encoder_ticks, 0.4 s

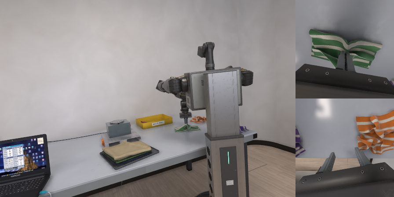R joints 100 13 -125 85 -58 12 38, 572 -153 117, 0 0 -100, 82 57 0, 62. L joints 90 15 -121 109 -60 -10 -1, 440 133 49, 1 0 -100, -3 -100 0, 4. Torso joints 762. Base. Camera -1228 448 545, 99 2 -12, 1 -99 -11
3185,2193,627,3012,1385,2188,2476,62,3073,2223,672,3284,1360,1938,2036,4,762,0,0,2048

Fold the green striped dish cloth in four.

3185,2194,628,3014,1385,2188,2477,62,3167,2241,713,3357,1317,2012,2091,0,761,0,0,2048
